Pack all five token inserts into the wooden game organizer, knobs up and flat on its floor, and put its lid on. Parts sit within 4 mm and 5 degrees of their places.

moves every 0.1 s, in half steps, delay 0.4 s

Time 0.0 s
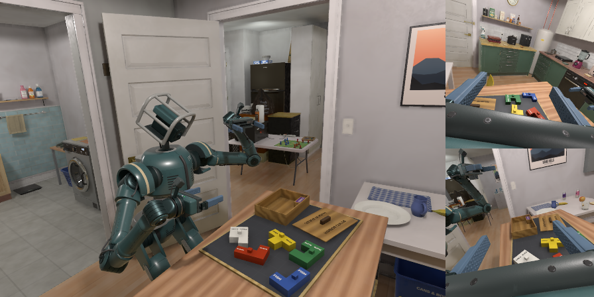C515 R484599469572507569569497428110e397649453 L533559558546509412412500453110e538618630

hold
R500496500 L500496500
R500486500e500486500 L500486500e500486500
R500472500e498472501 L500472500e500472500
R500460500e500460500 L500460500e500460500
R500452500e501454498 L500452500e501452498
R500448500e503452497 L500448500e501448498
R500452500e502454499 L500454500e500452500
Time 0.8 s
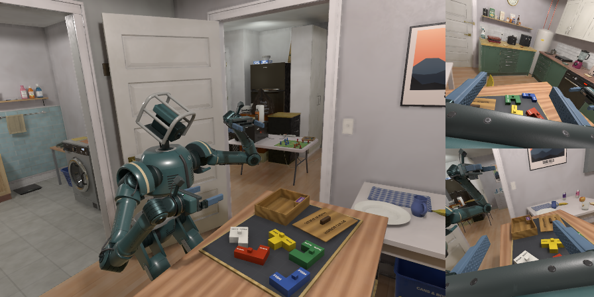C515 R484597469572507569569497428110e397648453 L533557558546509412412500453110e539617630

R500456500e500456500 L500456500e500456500
R500458500e500458500 L500456500e500456500
R500458500e500458500 L500458500e500458500
R500458500e500458500 L500460500e500460500
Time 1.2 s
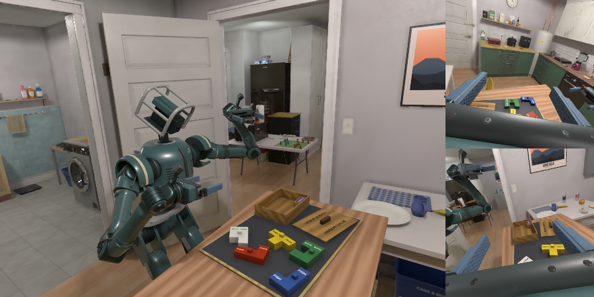C515 R484586469572507569569497428110e398639452 L533546558546509412412500453110e539607629

R500458500e500458500 L500458500e500458500
R500460500e498460501 L500460500e500460500
R500460500e500460500 L500458500e500460500
R500462500e500460500 L500460500e500460500
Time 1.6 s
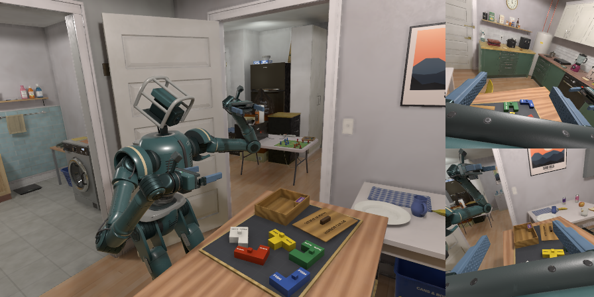C515 R484577469572507569569497428110e398629452 L533537558546509412412500453110e539598629

R500462500e501462502 L500462500e499462502
R500470500e497464505 L500470500e497470505
R500482500e495476505 L500482500
hold
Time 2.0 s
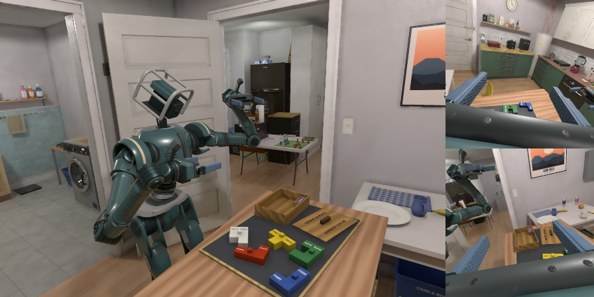C515 R484568469572507569569497428110e398621452 L533528558546509412412500453110e539589629

L500500500
hold
hold
hold
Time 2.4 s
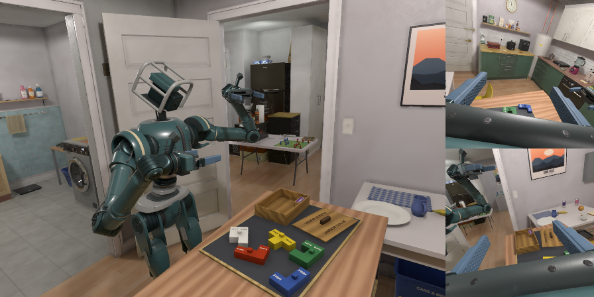C515 R484563469572507569569497428110e397613453 L533523558546509412412500453110e538582630

B500500498
B500500493
B499501485
B498502476
B497502468
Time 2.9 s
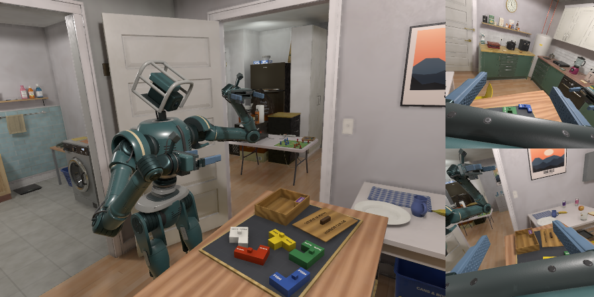C515 R484563469572507569569497428110e397613453 L533523558546509412412500453110e538582630

B497502460
B497503452
B496503445
B496503439
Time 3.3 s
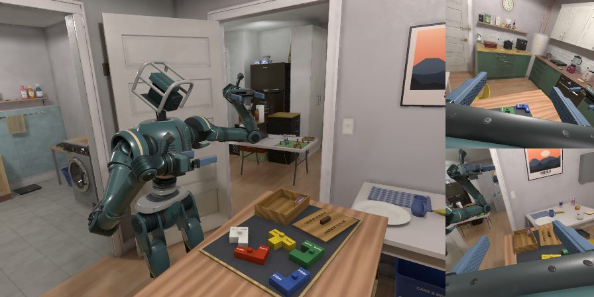C515 R480563467575507566566497425110e392613454 L532523554543509410410500457110e541582626

B495504433
B495505428
B495505424
B495505421
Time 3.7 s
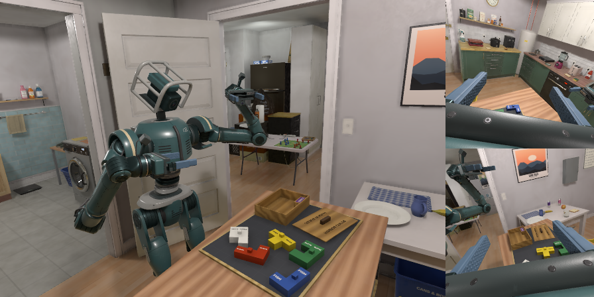C515 R464563461583507555555497417110e376613461 L528523541530509405405500470110e546582611

B494505418
B494505417
B494505416
B495505416
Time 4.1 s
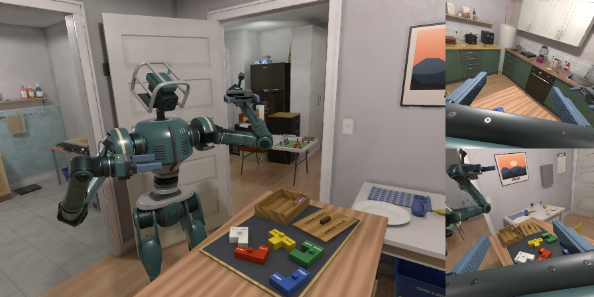C515 R440563458593507536537497407110e353613476 L519523522509509401400500490110e551582586

B495505417
B495505419
B494504422
B495504426
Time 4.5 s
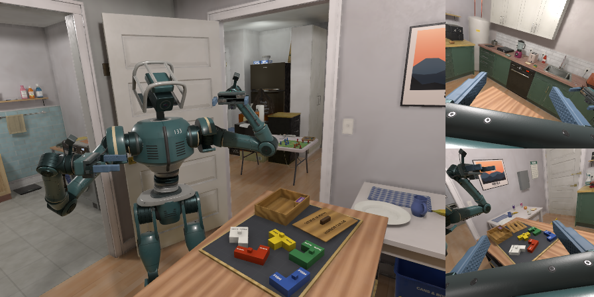C515 R411563460599507513513497401110e332613498 L503523502485509402401500515110e551582557

B495504431
B496504436
B496504442
B496503449
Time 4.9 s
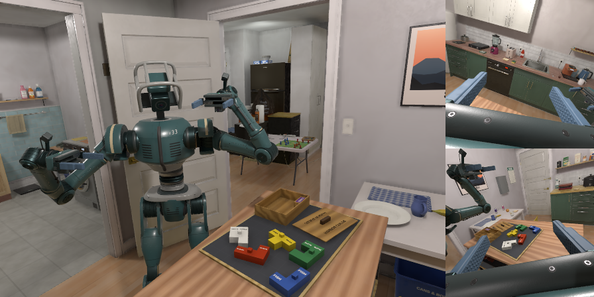C515 R383563468599507488489497401110e316613525 L484523487462509408408500539110e543582529

B497502456
B498502463
B498502471
B498501480
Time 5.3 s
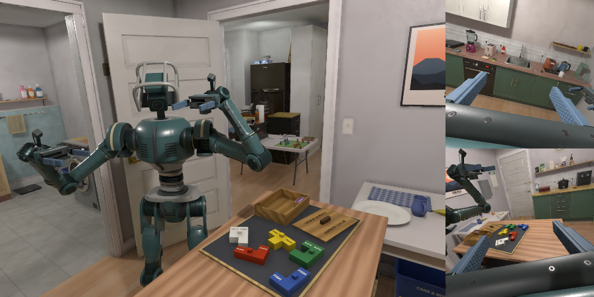C515 R364563480595507469470497405110e309613548 L466523479445509417417500556110e532582509

B499500489
hold
hold
hold
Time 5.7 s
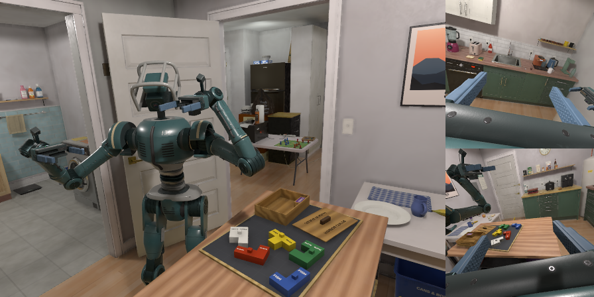C515 R353563488591507459459497409110e306613563 L454523476436509424424500565110e523582498

hold
hold
hold
hold
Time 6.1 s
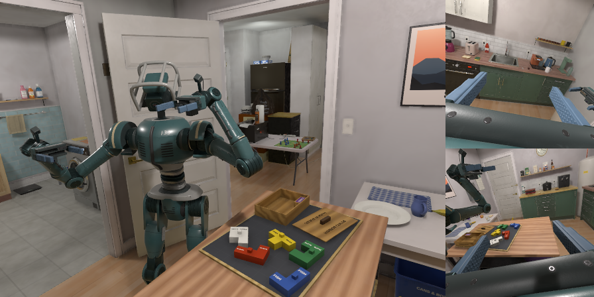C515 R352563490590507457457497410110e306613565 L452523476434509425425500566110e522582496

L505506497502498499494
L514516490504496501488
L533540475510488499500
L554566461518480499493
L572586450525474500500e529562546
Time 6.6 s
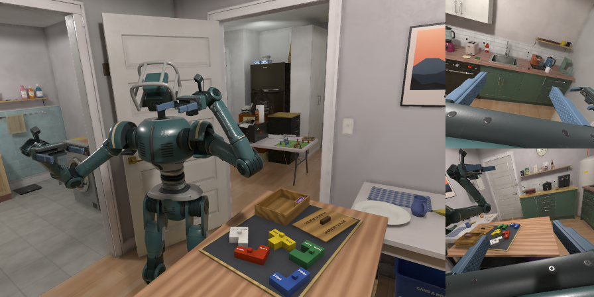C515 R352563490590507457457497410110e306613565 L453523476434509425425500566110e522582496

L582598448529470499494e523568550
L585606447531468498500e518568553
L586606449531468498494e514564552
L587606453529468499500e505560550
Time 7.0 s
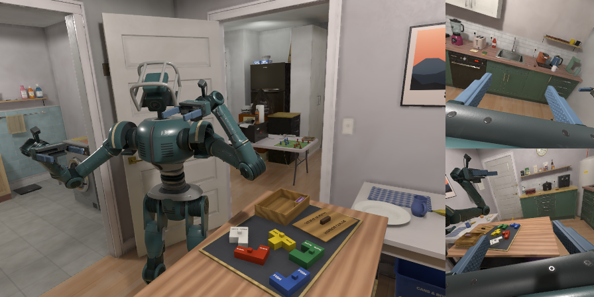C515 R352563490590507457457497410110e306613565 L459531471441515421420495559091e526588501

L588606457531468498494e504554548
L588608458531468498500e501546545
L587606461531468498494
L586606465531468498500
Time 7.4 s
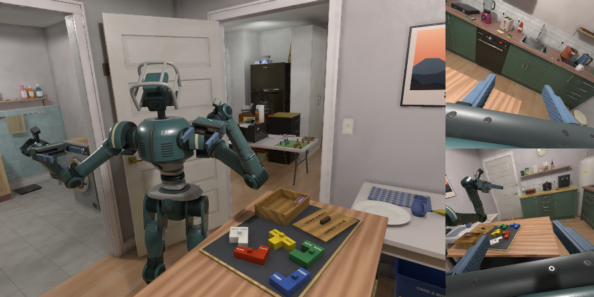C515 R352563490590507457457497410110e306613565 L477553459459533415409485539079e530603512

L587604469529468499493
L586604472529468499500
L584602474529468499494
L581600477531468498500
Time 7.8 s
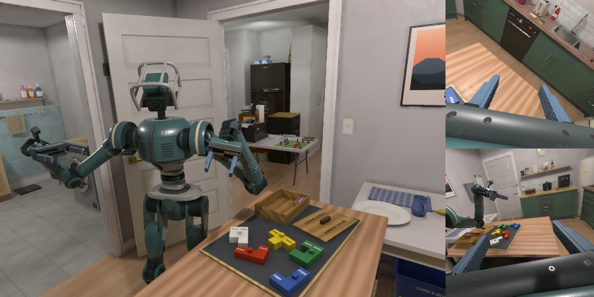C515 R352563490590507457457497410110e306613565 L495575450478552417403480513067e530613522

L580598481531470498494e522484519
L578598484529470499500e522480515
L579596486529468499494e511486501
L577598486529468499500
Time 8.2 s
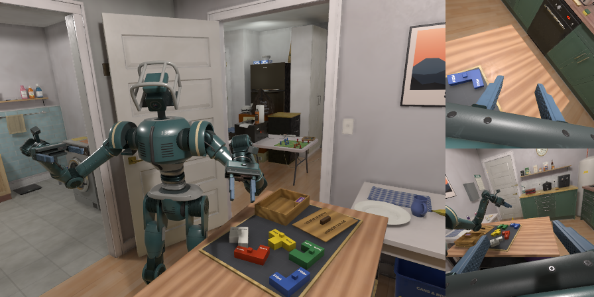C515 R352563490590507457457497410110e306613565 L513597444497569427403481486054e531617529

L573598485529470499494e511476487
L569598486527472499500e510476481
L562592486520476499500
L542576485514484498500
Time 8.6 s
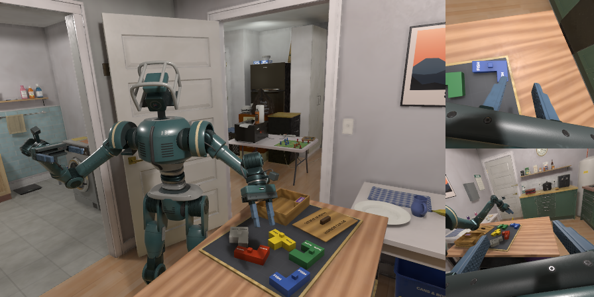C515 R352563490590507457457497410110e306613565 L531619440512583446409488461042e535615531

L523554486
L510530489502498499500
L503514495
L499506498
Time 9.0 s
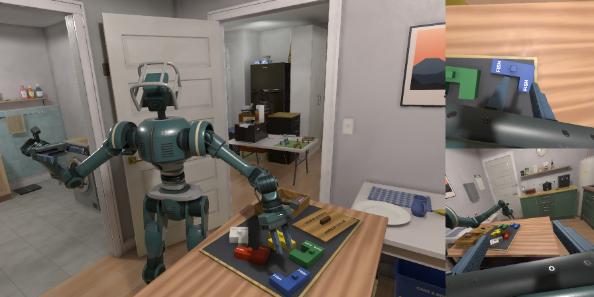C515 R352563490590507457457497410110e306614565 L546640437522591466419498442036e535611527

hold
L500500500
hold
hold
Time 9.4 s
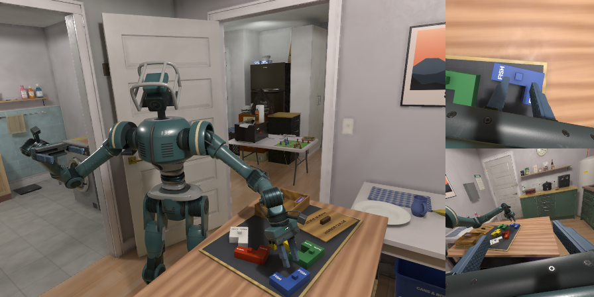C515 R352563490590507457457497410110e306613565 L549648435524593470421500439036e533612525

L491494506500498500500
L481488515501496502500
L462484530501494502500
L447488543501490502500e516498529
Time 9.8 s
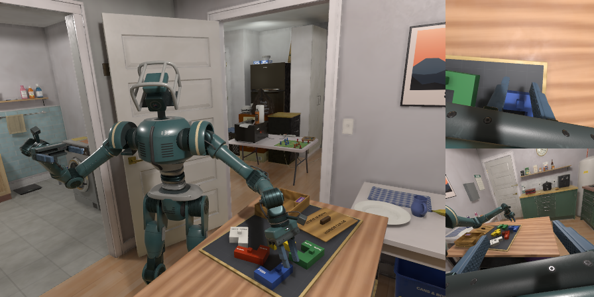C515 R352563490590507457457497410110e306613565 L549648435523592470421500439036e533612525

L448502540502490501500e513498526
L466512527502494501500
L483514513
L494508502501498502500
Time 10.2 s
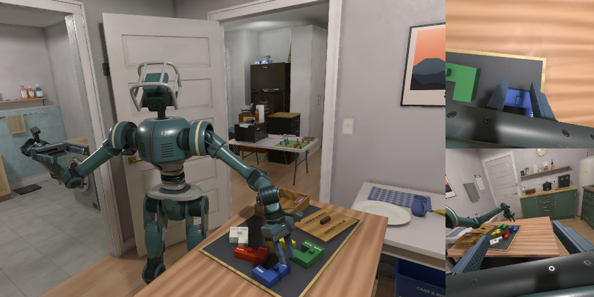C515 R352563490590507457457497410110e306613565 L545646438524593471422500437036e534613527

L499504498
hold
hold
hold
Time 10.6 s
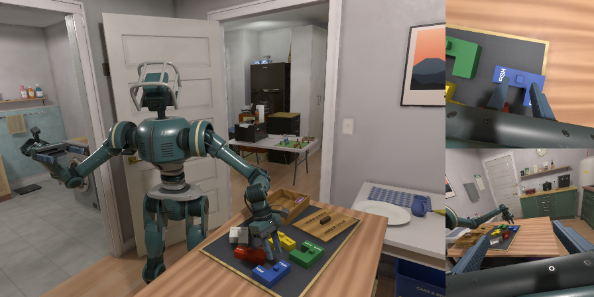C515 R352563490590507457457497410110e306613565 L537647444524593473425500433036e536613532

L499500502500502500500
L495502503
L493508504500502500500
L494514502502502499500
L501522498
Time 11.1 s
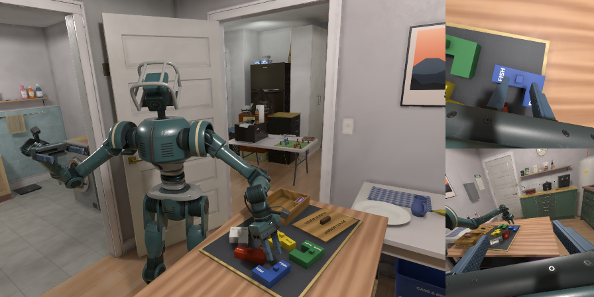C515 R352563490590507457457497410110e306613565 L537648444524593473426499433036e536613531

L506530492
L508536490
L510534489499500498490
L507526494
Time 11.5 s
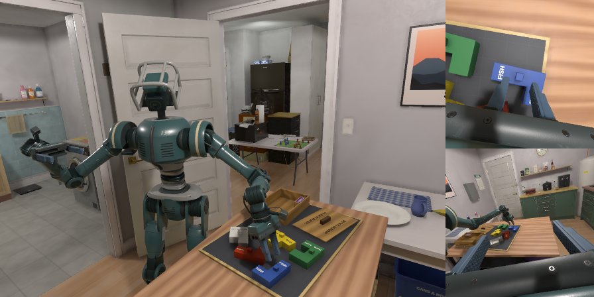C515 R352563490590507457457497410110e306613565 L536649445524593473425500434036e536614532

L503514497
L502506499
hold
L500500500
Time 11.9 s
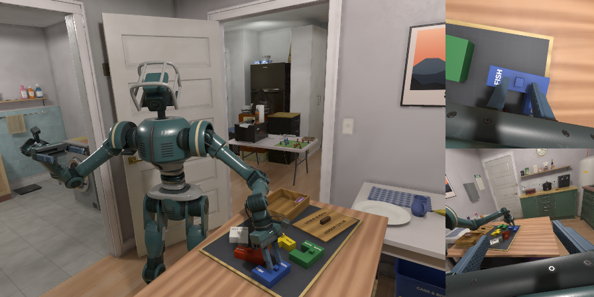C515 R352563490590507457457497410110e306613565 L537656443524593473425501434033e534615531

L500500500498500501481
hold
hold
hold
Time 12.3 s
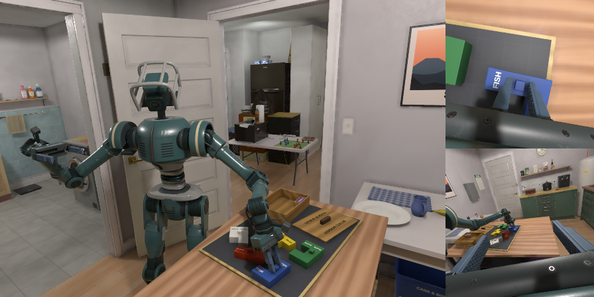C515 R352563490590507457457497410110e306613565 L538658442524593473425501434026e534616531

hold
hold
hold
hold
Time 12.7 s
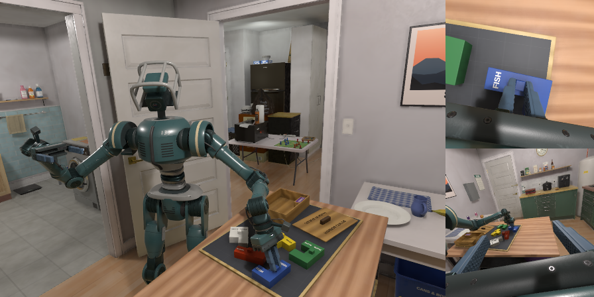C515 R352563490590507457457497410110e306613565 L538658442524593473425500434016e534616532

L500490500
L501476504500502500500
L507448521500508500500e521484515
L513426544501516502500e534474537
L522424571501524502500e540474568
L528434592500532500500e532486591
L533458609500538500500e512508609
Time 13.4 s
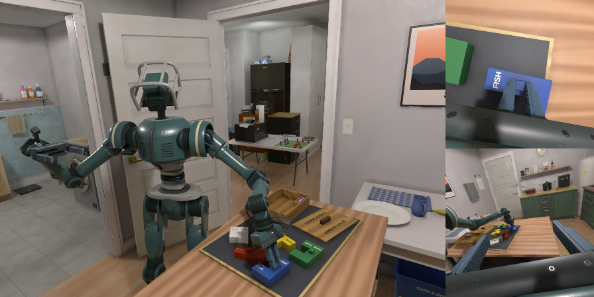C515 R352563490590507457457497410110e306613565 L538655443524593472424500435015e534615532

L537480619502542499500e493524617
L540494624502544499500
L540500624500544500500
L540500624500542500500
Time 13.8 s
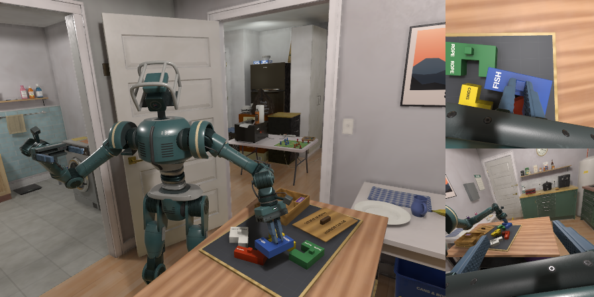C515 R352563490590507457457497410110e306613565 L543640459517593467413499451015e542611545

L540500624500542500500
L540502624500544500500
L540502624500544500500
L540500624502542499500
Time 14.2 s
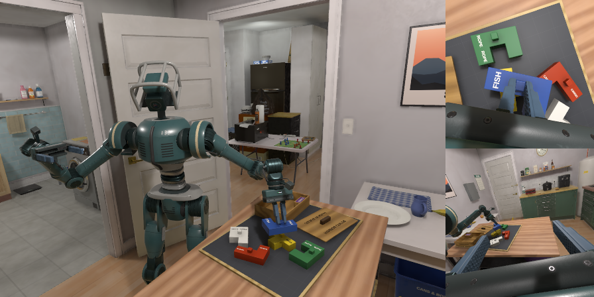C515 R352563490590507457457497410110e306613565 L552639485506593464402499481015e539616570

L538500622502542499500e471482563
L538500622500544500500e473480555
L538500622500544500500e480472549
L540500622500542500500e486466543
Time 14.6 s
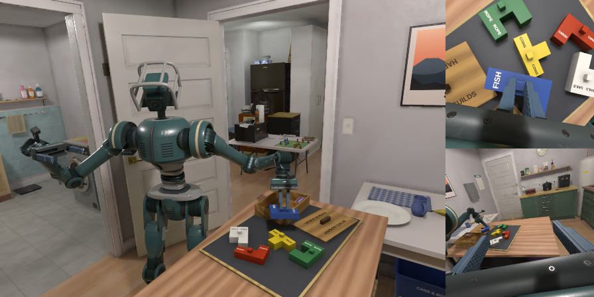C515 R352563490590507457457497410110e306613565 L560639511495593463401500513015e531615591

L539502620500542500500e493464537
L533504605500538500500e497468528
L526506586502532499500e499474519
L516510554502520499500
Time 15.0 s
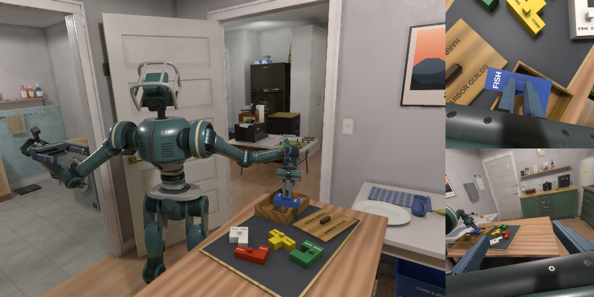C515 R352563490590507457457497410110e306613565 L569639537484593467410500543015e526611603

L507514527502510499500
L502512508
hold
hold
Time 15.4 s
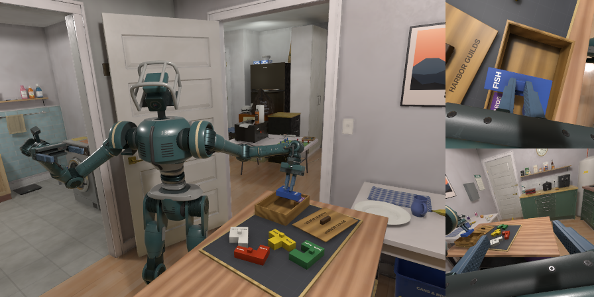C515 R352563490590507457457497410110e306613565 L575640558476593472424500564015e525604609

L499500498
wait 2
L501502502498500501500
L501506502
L501514502
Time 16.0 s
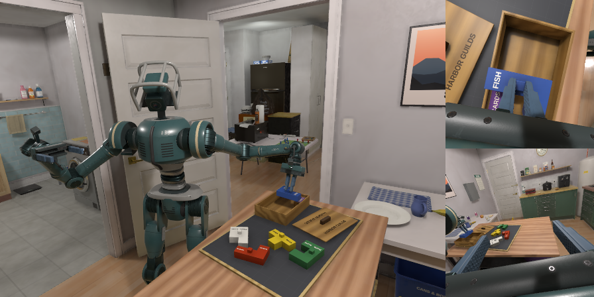C515 R352563490590507457457497410110e306613565 L576642559475593473425499566015e525603610

L500522500
L500526500
L500528500
L501528502
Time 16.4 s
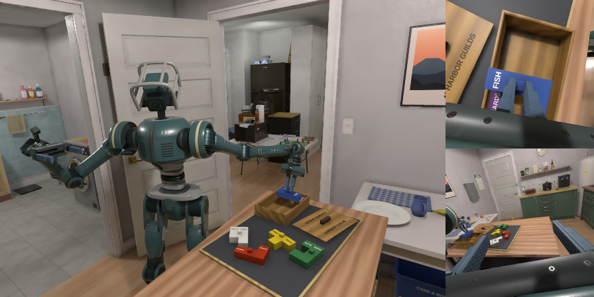C515 R352563490590507457457497410110e306613565 L576643560475593472425500566015e524604610

L499528502
L500528500499500498500
L500528500
L500526500
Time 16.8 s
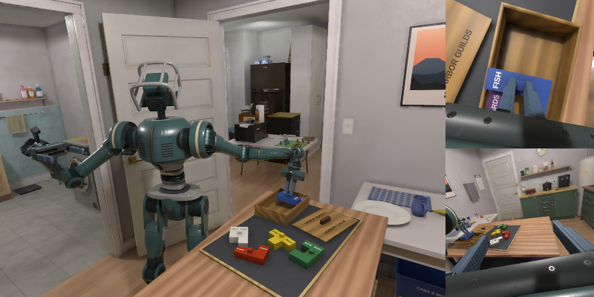C515 R352563490590507457457497410110e306613565 L576648560475593472425500566015e524606609

L500524500
L500518500
L500510500
hold
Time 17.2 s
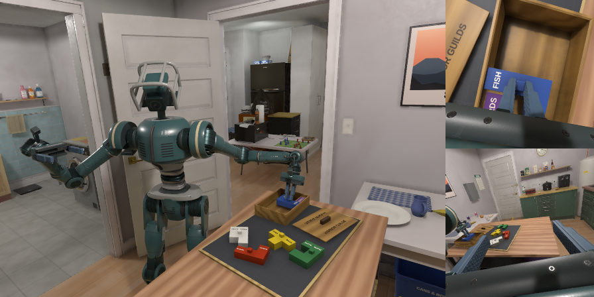C515 R352563490590507457457497410110e306613565 L576655560476593472425500566015e523608609

hold
L500500500500500500510
hold
hold
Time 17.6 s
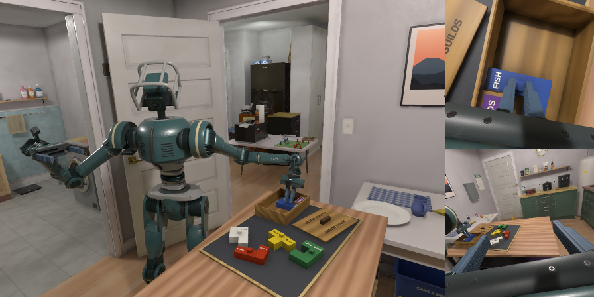C515 R352563490590507457457497410110e306613565 L576658560476593472425500566015e522609609

hold
hold
L498492499500498500500
L494480493500494500511e494504502
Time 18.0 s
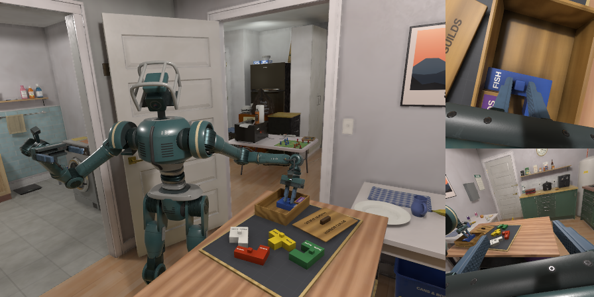C515 R352563490590507457457497410110e306613565 L576658560476593473425500566025e522609609

L478458479502480499500e484506508
L461442463505462497500e471510516
L441444447509444496500e463516516
L429458434511432495500e463526508
L423476427512426497500e470534495
L421492426512424499500e481538482
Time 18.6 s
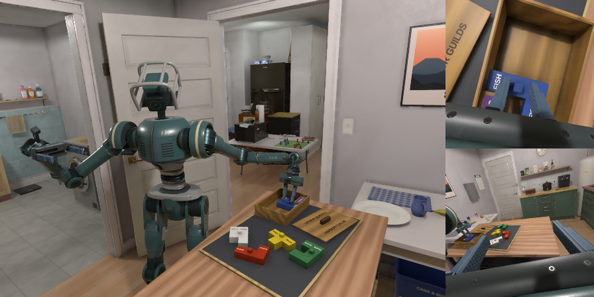C515 R352563490590507457457497410110e306613565 L574653557478593471421500561037e521609609

L421498426513424501500e495540466
L423500427511424503500e510542450
L425500426512424505500
L426500428512426507500e546520437
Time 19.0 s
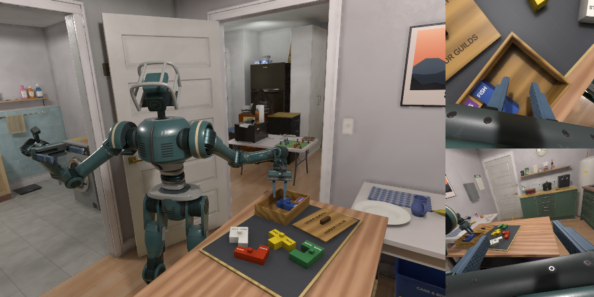C515 R352563490590507457457497410110e306613565 L560644545495596473402501519036e513614611

L426498430510428508500e567490441
L425500433508428508500e582472435
L425500433509426510500e587466422
L426502430507426513500e581462407
